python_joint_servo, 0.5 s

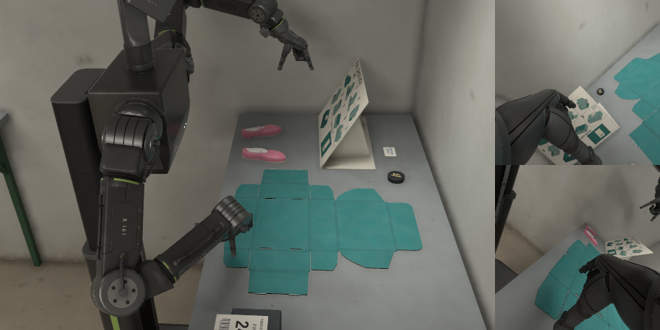R joints -7 45 -27 136 65 -69 -44, 261 -95 89, 0 12 -99, 0 99 12, 60, tips 13 -11 103, 12 87 104, 5 37 62, -8 34 56, -18 33 50. L joints 31 117 -27 126 95 -48 29, 406 399 357, 0 0 -100, -100 0 0, 60, tips 13 11 103, 13 -87 104, 5 -37 63, -9 -34 56, -18 -33 50. Torso joints 833. Base. Camera 435 -1170 990, -10 84 -53, 99 10 -5
right.servo_j([-0.127, 0.792, -0.471, 2.379, 1.134, -1.198, -0.768])
right.gripper.move(0.060)
right.move_thumb(0.013, -0.011, 0.103)
right.move_index(0.012, 0.087, 0.104)
right.move_middle(0.005, 0.037, 0.062)
right.move_ring(-0.008, 0.034, 0.056)
right.move_little(-0.018, 0.033, 0.050)
left.servo_j([0.538, 2.034, -0.474, 2.197, 1.661, -0.841, 0.502])
left.gripper.move(0.060)
left.move_thumb(0.013, 0.011, 0.103)
left.move_index(0.013, -0.087, 0.104)
left.move_middle(0.005, -0.037, 0.063)
left.move_ring(-0.009, -0.034, 0.056)
left.move_little(-0.018, -0.033, 0.050)
torso.move(0.833)
base.move(0.000, 0.000, 0.000)

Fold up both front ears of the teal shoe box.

right.servo_j([-0.173, 0.758, -0.527, 2.213, 1.116, -1.088, -0.927])
right.gripper.move(0.043)
right.move_thumb(0.013, 0.001, 0.100)
right.move_index(0.013, 0.074, 0.096)
right.move_ring(-0.008, 0.034, 0.055)
left.servo_j([0.071, 1.782, -0.073, 2.072, 1.640, -1.065, 0.268])
left.gripper.move(0.043)
left.move_thumb(0.013, -0.001, 0.100)
left.move_index(0.013, -0.074, 0.096)
left.move_middle(0.005, -0.037, 0.062)
left.move_little(-0.018, -0.033, 0.051)
